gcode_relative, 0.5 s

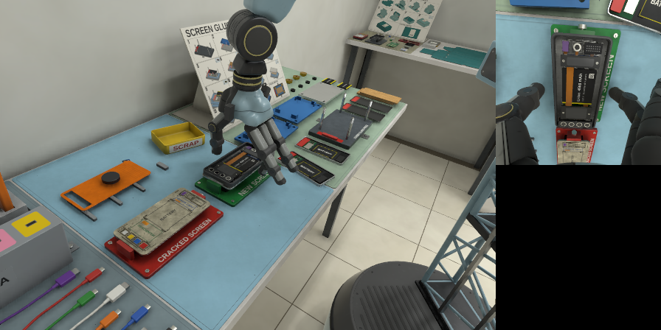R 666 -112 853, -1 0 -100, -79 62 1, 109, tips 0 -69 176, 30 123 159, 0 63 178, -30 123 158. Camera 740 554 1285, -12 -82 -56, -99 7 10

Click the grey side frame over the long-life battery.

G91 G1 X0.1 Y-0.1 Z15.2 A0.0 B0.0 C0.0 S87.4
M100 (thumb) 0.0 12.7 0.3
M100 (index) 0.0 1.3 0.2
M100 (middle) 0.0 -10.4 0.1
M100 (ring) 0.0 0.8 -1.0
